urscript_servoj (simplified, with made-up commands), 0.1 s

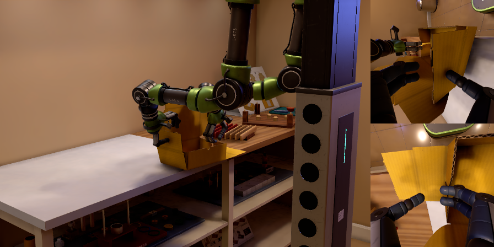R joints -24 1 84 -41 -102 -64, 437 -152 59, 7 -8 -99, 5 100 -8, 26, tips 0 -22 129, 12 22 131, -12 21 131. L joints 7 -2 95 19 -89 -103, 454 114 143, -1 -84 -54, 17 53 -83, 47, tips 0 33 130, 12 -31 131, -12 -30 131. Torso joints 779. Base. Camera -718 1454 563, 62 -75 -21, -77 -63 -1
right: servoj([-0.4276, 0.0097, 1.4642, -0.7225, -1.7735, -1.1086])
right: rq_move(202)
right: set_thumb([0.000, -0.022, 0.129])
right: set_index([0.012, 0.022, 0.131])
right: set_middle([-0.012, 0.021, 0.131])
left: servoj([0.1214, -0.0427, 1.6569, 0.3237, -1.5480, -1.8043])
left: rq_move(161)
left: set_thumb([0.000, 0.033, 0.130])
left: set_index([0.012, -0.031, 0.131])
left: set_middle([-0.012, -0.030, 0.131])
set_torso([0.779])
set_base([0.000, 0.000, 0.0000])

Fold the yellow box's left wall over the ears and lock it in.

right: servoj([-0.4290, 0.0174, 1.4410, -0.7257, -1.7699, -1.1009])
right: rq_move(196)
right: set_index([0.012, 0.023, 0.132])
right: set_middle([-0.012, 0.025, 0.133])
left: servoj([0.1164, -0.0368, 1.6302, 0.3797, -1.5412, -1.8087])
left: rq_move(162)
left: set_index([0.012, -0.030, 0.131])
set_base([0.000, 0.000, 0.0002])
